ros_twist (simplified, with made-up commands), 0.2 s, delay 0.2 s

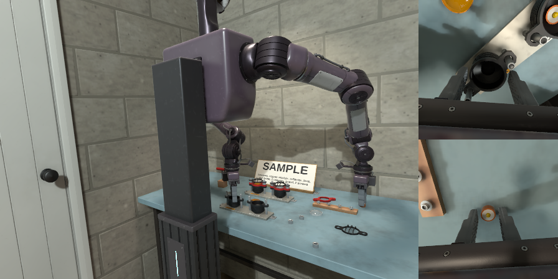R 534 -377 22, -1 0 -100, 100 0 -1, 31. L 235 68 55, 0 0 -100, -74 -67 0, 62. Base. Camera -604 -562 439, 74 66 -11, 66 -75 -7

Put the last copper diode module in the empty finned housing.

right_twist: {linear: {x: 0.001, y: 0.000, z: 0.011}, angular: {x: 0.00, y: 0.00, z: 0.00}}
right_gripper: {position: 0.018}
left_twist: {linear: {x: -0.001, y: 0.000, z: 0.009}, angular: {x: 0.00, y: 0.00, z: 0.00}}
left_gripper: {position: 0.070}
cmd_vel: {linear: {x: 0.000, y: 0.000}, angular: {z: 0.00}}
